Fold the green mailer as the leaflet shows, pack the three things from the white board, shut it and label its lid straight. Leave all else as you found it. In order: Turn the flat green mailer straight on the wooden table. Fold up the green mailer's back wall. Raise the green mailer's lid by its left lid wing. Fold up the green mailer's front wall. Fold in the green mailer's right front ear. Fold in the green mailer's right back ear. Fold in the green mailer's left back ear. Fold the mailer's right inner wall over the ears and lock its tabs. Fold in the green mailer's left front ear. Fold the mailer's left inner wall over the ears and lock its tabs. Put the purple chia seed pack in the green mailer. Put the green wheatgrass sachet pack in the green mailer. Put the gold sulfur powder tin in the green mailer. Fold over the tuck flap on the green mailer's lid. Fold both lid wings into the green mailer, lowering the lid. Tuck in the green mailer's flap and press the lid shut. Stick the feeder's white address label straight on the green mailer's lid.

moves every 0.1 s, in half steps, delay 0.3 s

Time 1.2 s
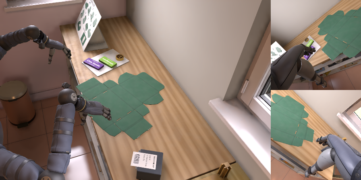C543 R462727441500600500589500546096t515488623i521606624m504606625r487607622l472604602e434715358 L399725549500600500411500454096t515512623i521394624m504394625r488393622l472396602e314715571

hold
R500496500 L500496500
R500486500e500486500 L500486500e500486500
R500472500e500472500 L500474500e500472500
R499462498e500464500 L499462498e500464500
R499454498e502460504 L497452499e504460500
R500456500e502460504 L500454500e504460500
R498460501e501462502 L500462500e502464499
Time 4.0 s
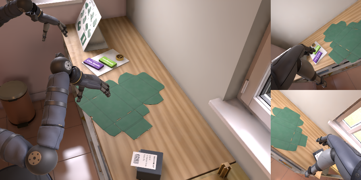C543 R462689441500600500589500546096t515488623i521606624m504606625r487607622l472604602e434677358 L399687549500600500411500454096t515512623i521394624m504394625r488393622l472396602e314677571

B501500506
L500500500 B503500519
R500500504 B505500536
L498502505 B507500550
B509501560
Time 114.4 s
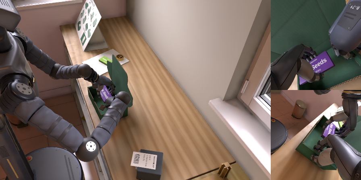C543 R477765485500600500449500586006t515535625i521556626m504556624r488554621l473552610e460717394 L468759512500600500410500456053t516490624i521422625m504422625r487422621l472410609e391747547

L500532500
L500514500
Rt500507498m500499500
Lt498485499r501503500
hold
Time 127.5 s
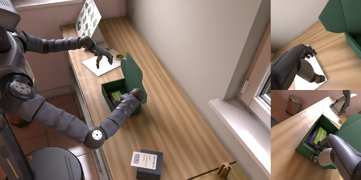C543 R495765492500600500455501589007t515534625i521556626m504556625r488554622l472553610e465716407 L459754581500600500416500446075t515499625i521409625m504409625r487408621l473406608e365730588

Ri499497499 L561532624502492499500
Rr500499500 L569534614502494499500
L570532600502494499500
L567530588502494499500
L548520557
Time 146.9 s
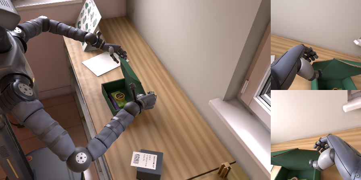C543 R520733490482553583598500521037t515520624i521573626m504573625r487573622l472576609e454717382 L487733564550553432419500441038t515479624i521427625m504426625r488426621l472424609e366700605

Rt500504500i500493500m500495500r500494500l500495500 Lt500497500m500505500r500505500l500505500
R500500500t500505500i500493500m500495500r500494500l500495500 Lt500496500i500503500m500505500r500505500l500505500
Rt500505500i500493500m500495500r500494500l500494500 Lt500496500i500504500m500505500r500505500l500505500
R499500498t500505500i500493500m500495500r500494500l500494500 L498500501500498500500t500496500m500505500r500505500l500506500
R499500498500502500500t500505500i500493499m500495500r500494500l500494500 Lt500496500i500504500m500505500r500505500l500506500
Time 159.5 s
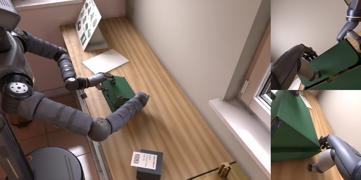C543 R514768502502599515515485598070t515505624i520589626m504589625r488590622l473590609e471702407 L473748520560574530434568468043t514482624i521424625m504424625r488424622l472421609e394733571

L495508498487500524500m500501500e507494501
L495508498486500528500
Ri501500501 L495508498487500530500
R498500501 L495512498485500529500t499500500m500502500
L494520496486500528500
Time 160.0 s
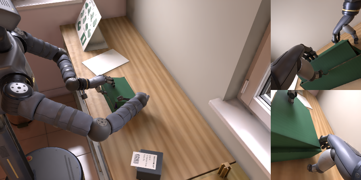C543 R514768502501599515515485598070t515505624i521589625m504589625r488590622l473590609e471702407 L471754519548585524424553463044t516482624i521423625m504423625r488424622l472421609e393733571

L494526496487500525500m500503500
L497528497490500518500
L497526499495500509500m501504499
L497520499497500503500m501504499e499500503
L500514500499500503500e501498502
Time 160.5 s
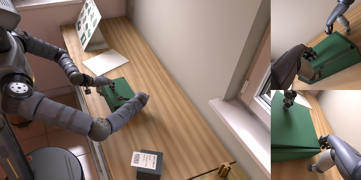C543 R514768502501599515514485598070t515505624i522589626m504589625r488590622l473590609e471702407 L469759518528595514415531458044t515482624i521424625m504422626r488424622l472421609e394734570

L500512500m500505500
Ri500499500
hold
Lm500505501
R503496501t500507500i500501500m500495500r500496500l500496500 L498506501t500496501i500504501m500506501r500504500l500504500
R509482505t500514500m500488500r500489500l500489500 L498488501i500504500m500505500
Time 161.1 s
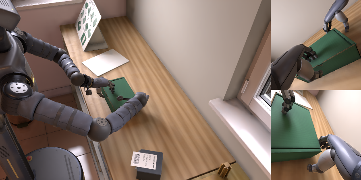C543 R514768502502599515515485598070t515505624i521589625m504589625r488590622l473590609e471702407 L469761518526596513414529457043t515482624i521424625m504423625r488424622l472421609e393734570

R514464507502500499500m500488500r500489500 L500470500497504503500t500499500i500501500m500501500
R512444501t500511500m500488500r500489499l499494499 L502460504500514504500t501493499i500504499m500503499
R504430489t500499500i500499500m500499500r500499499l499502499 L501466508501528508500t500499500i500501500m500501500l500501500
R492418473503506497500t500506499i500493500m500500499r500500499l499501500 L506476517501546511500m500502500e487454559
R481420463505514491500t500501500i500496500m500496500r500496500l500496500 L510482526501554513500e480442571
R471442460506520489500t500503500i500490500m500495500r500496500 L509486529503546512500i500499500
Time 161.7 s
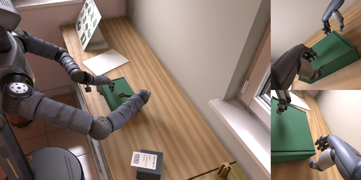C543 R516761503502599516514484598050t515518624i521590625m504576625r488578622l473578609e472699407 L469756518524596512411526462036t515478624i521428625m504426625r488428622l472425609e394732572

R461466463509524487500t500502501i500488500r500496500l500495500 L509490529501536508500t500501500
R455478463511526486500i500488500m500497500r500496500l500496500 L511494528499532507500
R456482465512526488500t500503500i500495500 L511494530500532509500
R458490462513528485500i500495500e456544437 L513492538501534508500
R464498455512532483500t500510498i500495499m500498500e446568439 L514494546501538508500
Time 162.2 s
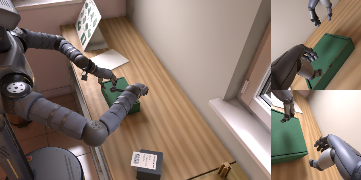C543 R511743494513597520526477594039t515522624i521579626m504572625r488574621l473575609e469687389 L471752524517598505401517501035t515478625i521428625m504428625r488428622l472426609e390720587

R468502449513534481500t499500500i500497500m500499500e440568446 L516494550502540510500
R468504440516538477500t500505499i500497499m500498500 L522494563501544513500
R467504427517544475500t500496501i500500501m500501500 L527496578501550513500
R467506414519548474500 L527496584501552513500
R471506403520550471500t500496501i500501500 L529496583501550513500
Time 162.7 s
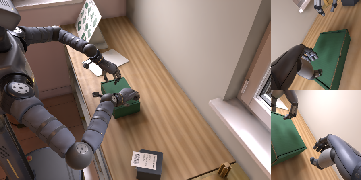C543 R500741482534591525546461580025t515529623i521569625m504569625r488570621l473572609e456698372 L474750535509600502407508535035t515478625i521428625m504428625r488428622l472426609e386708595

R477508392521552469500e442508458 L522496558500536509500
R485510384521554469500e454500466 L508498523499516503500
R493512378522554470500
R500514370522554470500
R510518363519554469500 L498502501
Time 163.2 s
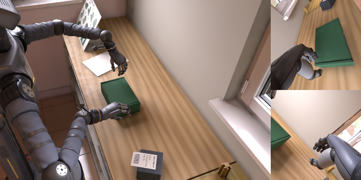C543 R493741457565574518561435545030t515525624i521569625m504570625r488570621l473572609e438705358 L481749556499600501429498570035t515478625i521428625m504428625r488428622l472426609e391701596

R521520358519554469500
R519516392514542478500
R510508449
R503504488499508498500
hold
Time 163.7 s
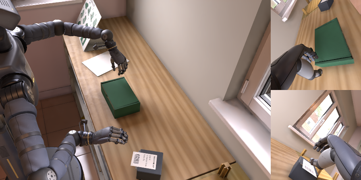C543 R495743421586550494550414500030t515525625i521569625m504570625r488570621l473572609e429705353 L481749556499600501430499571035t515478625i521428625m504428625r488428622l472426609e391701596

hold
R502524499
R505556498
R508570499e500540520
R511566499e503536521
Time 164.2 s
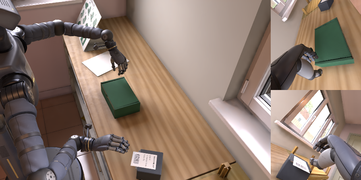C543 R496744415588547487546411493030t515525625i521569625m504570625r488570621l473572609e429706353 L481749556499600501430499571035t515478625i521428625m504428625r488428622l472426609e391701596

R513548499501502502500
R514532498
R519516498
R523508496
R528504494
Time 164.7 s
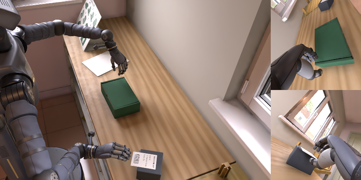C543 R499760414587547486547412492030t515525625i521569625m504570625r488570621l473572609e429716358 L481749556499600501430499571035t515478625i521428625m504428625r488428622l472426609e391701596

R532502494
R527500497
hold
hold
hold
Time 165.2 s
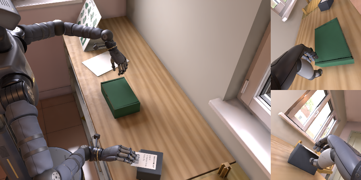C543 R506762413587547486547412492030t515525625i521569625m504570625r488570621l473572609e430716359 L481749556499600501430499571035t515478625i521428625m504428625r488428622l472426609e391701596

hold
Rt500506500i500496500m500495500r500496500l500495500
hold
R500500500i500496500m500495500r500496500l500495500
Rt500505500i500496500m500495500r500496500l500495500
Rt500504500i500496500m500495500r500496500l500495500
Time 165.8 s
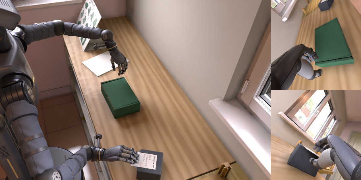C543 R507762413587547486547412492028t515526625i521569625m504569625r488569621l473571609e430716359 L481749556499600501430499571035t515478625i521428625m504428625r488428622l472426609e391701596

Rt500505500i500496500m500495500r500496500l500495500
Rt500505500i500496500m500495500r500496500l500495500
Rt500505500i500496500m500495500r500496500l500495500
Rt500505500i500496500m500495500r500496500l500494500
Rt500505500i500496500m500499500r500496500l500494500
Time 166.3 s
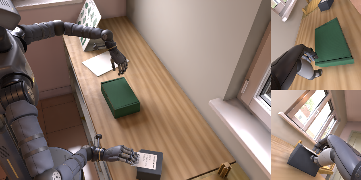C543 R508762413587547486547412492011t515535625i521561625m504559625r488562621l473562609e430716359 L481749556499600501430499571035t515478625i521428625m504428625r488428622l472426609e391701596

Rt500505499i500495500m500500499r500496500l500495500
Rt500504499i500495500r500496500
Rt500508497i500497498m500496498r500494500
Rt502519493i499491496m500493498
Rt503528486i499486493m501491496r500496498
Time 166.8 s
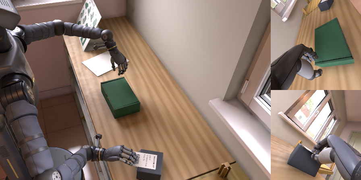C543 R507762413587547486547412492002t515540625i521557626m504557626r488556621l473554610e430716359 L481749556499600501430499571035t515478625i521428625m504428625r488428622l472426609e391701596

Rt504528486i499485493m501491496r501494497
Rm501490496
Rt503525488r501494498
R500502500500498500500
R500500500
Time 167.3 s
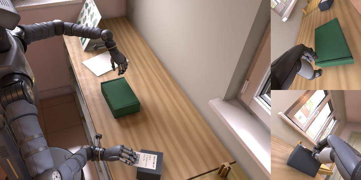C543 R508761413587547485546412493000t515544623i522555625m504556625r487554622l473553609e430716359 L481749556499600501430499571035t515478625i521428625m504428625r488428622l472426609e391701596

R497496499r501494497
R496488500502500499500
R494478501501500497500
R489460501500500496500
R489442501499500494500i498485494r500497499
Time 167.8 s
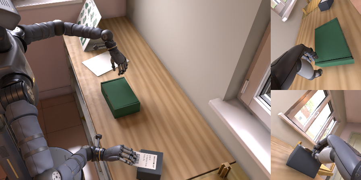C543 R508760413588546486546411494000t516544623i522555625m505555625r488553622l473553609e430715359 L481749556499600501430498571035t515478625i521428625m504428625r488428622l472426609e391701596

R487426501499500494500t502522488r500500501
R486422502499498494500
R486436504499498494500
R489458509499496494500t503522489i499484493m500491495r500499500
R489478525498490496500
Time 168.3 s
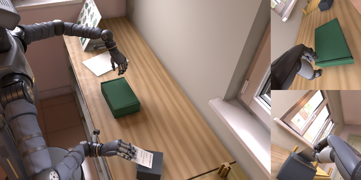C543 R505746413590542486542409494000t516546623i521556625m505555626r488549620l473553609e430707354 L481749556499600501430499571035t515478625i521428625m504428625r488428622l472426609e391701596

R490490542498486496500e507506506
R488496560499486498500e511522515
R485496577497486499500
R481496594498484501500
R480496606500484500500
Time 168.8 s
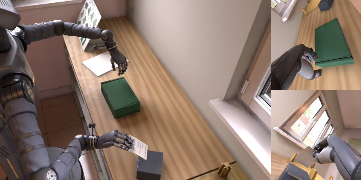C543 R502737419592538492538408498000t516546623i522556625m504555625r488549621l473553609e430705353 L481749556499600501430499571035t515478625i521428625m504428625r488428622l472426609e391701596

R479498617499484498500
R478498626499484498500t503521490r500499499e523572571
R478498631497484499500e527568582
R477496633497484499500e522566591
R475498634500484500500e518560597
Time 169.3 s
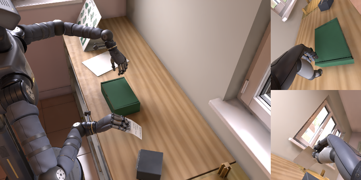C543 R497736446592538504538407504000t516546623i522556625m504555625r488549621l473553609e434721365 L481749556499600501430498571035t515478625i521428625m504428625r488428622l472426609e391701596

R477498633500484500500e517550600
R479496628497482499500e516538598
R479498622497484499500e514528593
R481500612500484500500e511520587
R483500602500484500500e510512575
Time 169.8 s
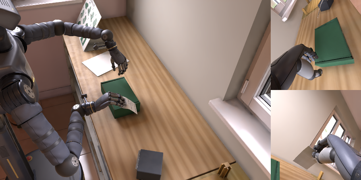C543 R491736483591537517536407511000t516546623i522556625m504555625r488548620l473553609e439738391 L481749556499600501430498571035t515478625i521428625m504428625r488428622l472426609e391701596

R484498586498484501500
R488498571498484501500
R492500550500484500500
R494502531500484500500
R496504515498490501500
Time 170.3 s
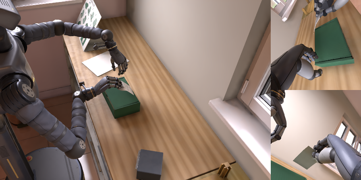C543 R485735513588537529533407518000t516546623i522556625m504555625r488548620l473553609e442743414 L481749556499600501430499571035t515478625i521428625m504428625r488428622l472426609e391701596

R495508502498494501500
R492512497t502520490i498483492m500490495
R491514495
R494510496
hold
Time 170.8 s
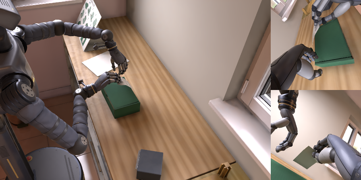C543 R483736522584538538531408522000t516546623i522556625m504555625r488548620l473553609e443743416 L481749556499600501430499571035t515478625i521428625m504428625r488428622l472426609e391701596

hold
R500500500
R498508501499500498500
R498516501
R498518501497498499500
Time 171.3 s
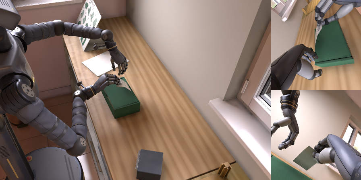C543 R482738521584538539531408522000t515546623i519555625m503554625r488548620l473553609e442743416 L481749556499600501430499571035t515478625i521428625m504428625r488428622l472426609e391701596

R498518501497498499500e504498498
R497516499
R497514499499498498500
R495514498
R495514498498500501500 L501500497
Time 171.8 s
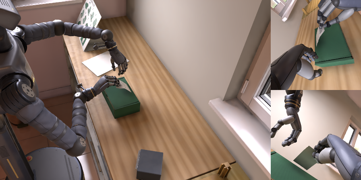C543 R482742521584537539530408524000t515546623i519555625m503554625r488548620l473553609e442744416 L481749556499600501430499571035t515478625i521428625m504428625r488428622l472426609e391701596

R495514498t503519491 L504500489
R494514496 L508502479500502500500
R491516495 L518504461
R491516495499500503500 L527506444
R491516495 L530506436
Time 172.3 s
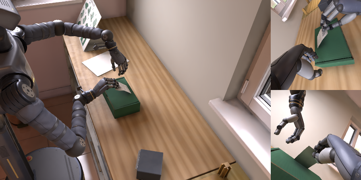C543 R481746521584538539529408525000t515545623i519555625m503554625r488548620l473553609e441744415 L481749555499600501430499571035t515478625i521428625m504428625r488428622l472426609e391701596

R491516495499500503500 L530508436
R491516495498500505500 L526510442502500499500
R492516497498500505500 L521510449e532498474
R495514498496500506500 L518512452
R495512498496500506500 L518514457
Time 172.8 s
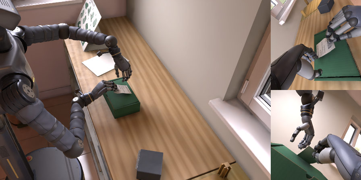C543 R478750520583539539531408526000t515545623i519555625m503554625r488548620l473553609e439746414 L488751541499600501431498572035t515478625i521428625m504428625r488428622l472426609e401703589

R497510499496500506500 L513518466
R497508499498500505500 L509518476
R498504501500500504500t502519492m502491495 L505518487
L503518497
L501518497
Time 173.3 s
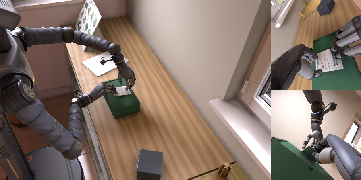C543 R477754519581545537536411529000t515545623i519555625m503554625r488548620l473553609e438746413 L493755529499600502431498572035t515478625i521428625m504428625r488428622l472426609e408704582

L499520498
R500500500 L497528499
L498536501
hold
L496536502i500497501m500497501
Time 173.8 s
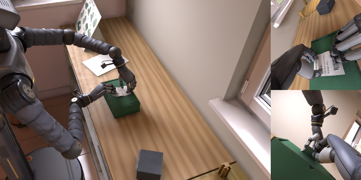C543 R476755519580547537538412529000t515545623i519555625m505554625r488548620l473553609e438746413 L495758526500600501431499572034t515479625i521430625m504430624r488428622l472426609e409706580

Lt500498500i500496502m500496502
Li501495502
Rt501515494i501487494m500493496 Lm500495502
Rt500505498i500495498m500498499 L495538504t501496500i501493502
Rt500499500i499501500m500501500r500501500l500501500 Lm500494502
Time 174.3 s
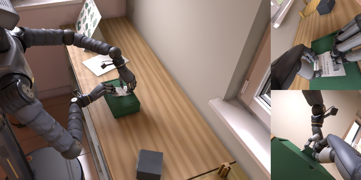C543 R476755519580547537538412529000t515545623i519555625m505554625r488548620l473553609e438746413 L495758526500600501430499572034t515480624i521431625m504430624r488428622l472426609e409706579

Rt500498500i499502500m500502500r500502500l500503500 Li501492502
Rt500497500i499504500m500504500r500504500l500504500 Lm500494502
Rt500497500i500505500m500505500r500505500l500505500 L496538502t500496499i500492501
Rt501489500i501506500m500506500r500511501l500509500 Li500491501
Rt501488499i502503500l499509500
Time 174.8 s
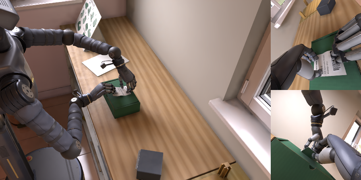C543 R476755519580546537538412529000t514542624i519557625m505556625r488549619l473555609e438747413 L495758526501600500430500572034t515479625i521431625m504429625r488428622l472426609e409706579

Rt501489499r499508502l500506500 Lm500494502
Rt500494499m499501500r499504501 Li500491501
Rt500497500r500503501 Lt500496500
Li500490501
Rt500500501r500501500
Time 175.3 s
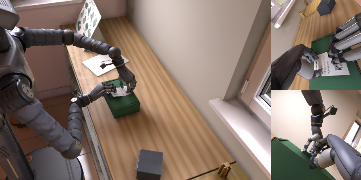C543 R476755519580546537538412529020t516528624i521562625m505562625r488561621l473565609e438747413 L495758526501600500430501572034t515479624i521430625m504428625r488428622l472426609e409707580

R501502497t499502500 Lm500495503
R496502495t499503500 Li501490502
R490504493t499503500e500500496
R485502491t499503500
R480500489 Lm499494503
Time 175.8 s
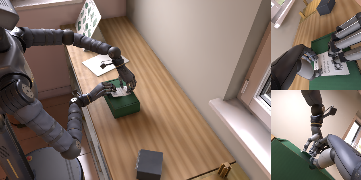C543 R475754519580546537538412528020t516527624i521562625m504563625r487563621l473565609e437747413 L495758527501600501431500572035t515478624i521429625m504428625r488428622l472426609e409706580

R475500489t500503499 Lt499496500
R472500491 Li500489502
R480500489t501501500
R490504492 Li500490501
R490504493t500499500 Lt499499500
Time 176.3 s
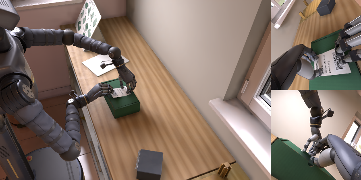C543 R471754517580546538538412528017t515531624i521562625m504563625r487563621l473565609e437747412 L495758526501600500431501572033t516477624i521429626m504428625r488428622l472426609e409707580

R488504492 Lt498500500
R485502491
R480502489 Lt498501500
R477502488e492502493
R474500486 Lt498502500
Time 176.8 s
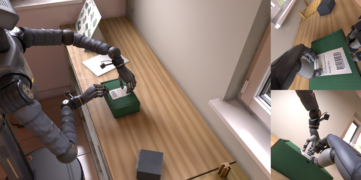C543 R465754514580546537538412529017t515531624i521562625m504563625r487563621l473565609e434748410 L494758526502600500431501572033t516476625i521428626m504428626r488428622l472426609e408707580

R474498486 Li500491500
R485500491 Lm500494502
Lt498502500
R505502502 Lt498502500
Li500495501
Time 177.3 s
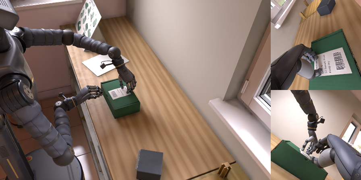C543 R457753510580547537538412529017t515531624i521562625m504563625r487563621l473565609e431749407 L495758526502600500431501572035t515477624i521426626m504428625r488428622l472426609e409707580

Lt497503500i500496501
Lt499498500i500499500m500499501
R508504503 Lt500493499i500503500m500501500
R511506504 Lt500492499
R511506504 Li500504500m500502500
Lt500492499
Lt500494499
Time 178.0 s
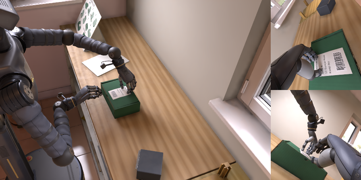C543 R457753510580546537538412528017t515531624i521562625m504563625r487563621l473565609e430749407 L495758526501600500430501572034t515477624i521426625m504429625r488428622l472426609e409707579

Lt500497499i500502500m501500500
Lt499500500m500499500
L494524507t500501500i500501500r500499500
L494504507t500504501i500500501m500497501l500499500
R504502500 L495490504t500507501i500500501m500497501r500498500l500498500
L495482502t500506501m500497501
